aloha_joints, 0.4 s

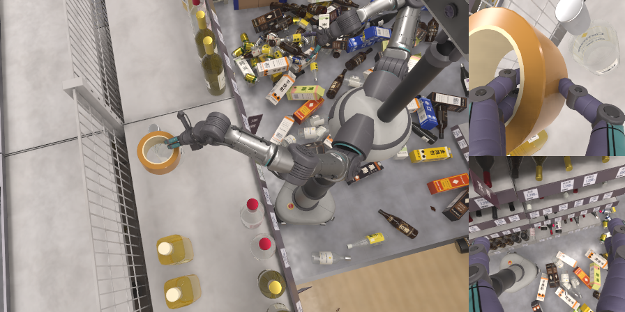R joints 160 68 38 139 90 51 -55, 310 -170 1538, 58 31 -75, 54 -84 8, 83, tips 0 -50 96, 8 49 97, -8 49 97. L joints 154 33 17 53 -54 -58 62, 454 406 1716, 68 32 -67, -18 -81 -56, 14, tips 0 13 95, 8 -15 97, -8 -10 96. Torso joints 803. Camera 116 572 2560, 19 -24 -95, -86 -51 -4
[2.691, 0.577, 0.305, 0.933, -0.940, -1.007, 1.076, 0.17, 0.000, 0.013, 0.095, 0.008, -0.015, 0.097, -0.008, -0.010, 0.096, 2.787, 1.183, 0.667, 2.427, 1.565, 0.886, -0.964, 1.00, 0.000, -0.050, 0.096, 0.008, 0.049, 0.097, -0.008, 0.049, 0.097, 0.803]

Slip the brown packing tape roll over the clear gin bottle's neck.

[2.470, 0.484, 0.467, 0.634, -0.806, -1.078, 0.857, 0.00, 0.000, -0.008, 0.083, 0.008, 0.003, 0.089, -0.008, 0.006, 0.088, 2.789, 1.186, 0.666, 2.430, 1.565, 0.888, -0.964, 1.00, 0.000, -0.050, 0.096, 0.008, 0.049, 0.097, -0.008, 0.049, 0.097, 0.803]
